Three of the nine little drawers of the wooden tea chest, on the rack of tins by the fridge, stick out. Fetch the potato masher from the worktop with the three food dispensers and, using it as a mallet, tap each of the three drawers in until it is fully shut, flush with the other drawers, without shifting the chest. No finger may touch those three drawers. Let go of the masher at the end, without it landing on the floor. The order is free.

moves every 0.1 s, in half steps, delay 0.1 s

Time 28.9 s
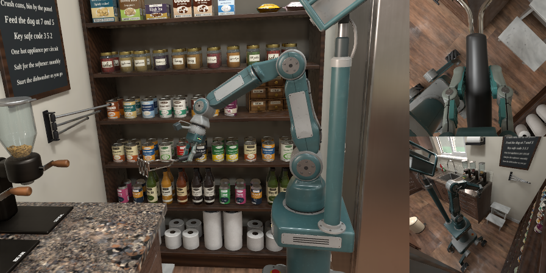C516 R481609560464588469434499575024

R457496420497462501500
R457496420497462501500
R457496420499462502500
R457498420499462502500
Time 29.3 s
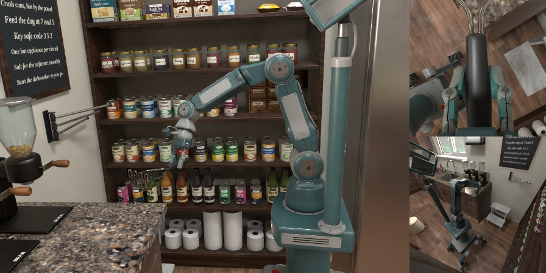C516 R471609542475588459415500553024

R459500420497462501500
R459504420498462499500
R456514421500464500500
R453526424497466501500
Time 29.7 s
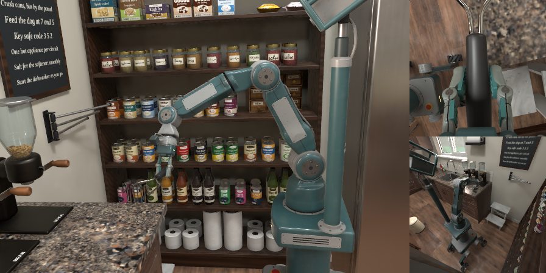C516 R462610524488588454403500525024

R449548438497472501500
R449566453497482501500
R458574472499492502500
R470572489499498502500
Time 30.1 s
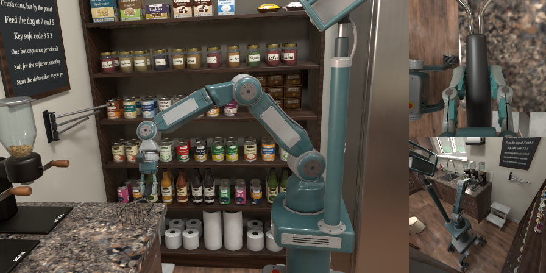C516 R450621509499588452400501504024

R481556498
R489538500
R496522500
R501514503
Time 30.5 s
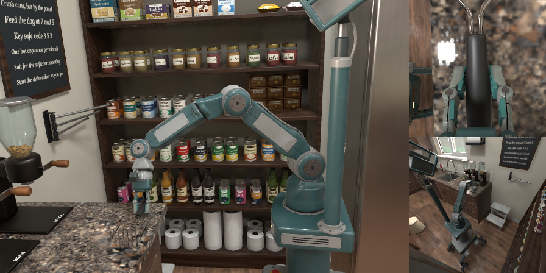C516 R445634507499588452400500503024

R503506503
hold
hold
R502496501500500500500
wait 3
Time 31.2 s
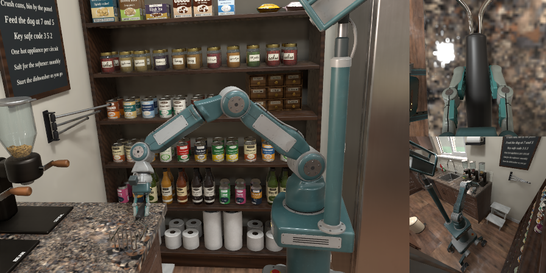C516 R445636507498588452400500503024

R504498502500500500528
hold
R503478503
R503454503
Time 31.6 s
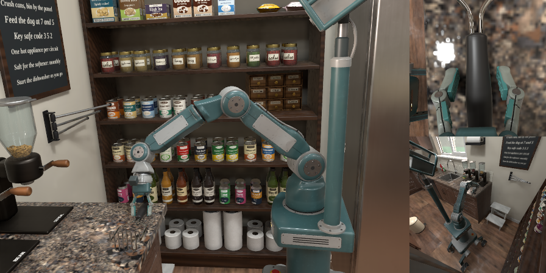C516 R445636507499588452400500503049

R511430505504500500500
R525418507510500498518
R539416511516500498500
R545422516522500499500
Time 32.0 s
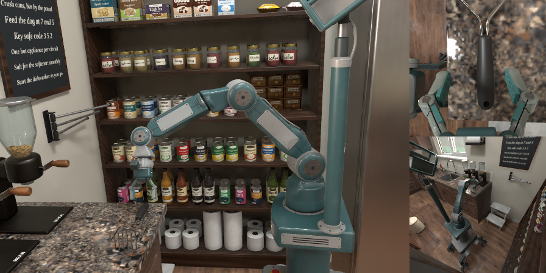C516 R448621508499590456400500504065

R545430516522500499500
R543440512519500497500
R533456510514498498500
R521468507511498500500
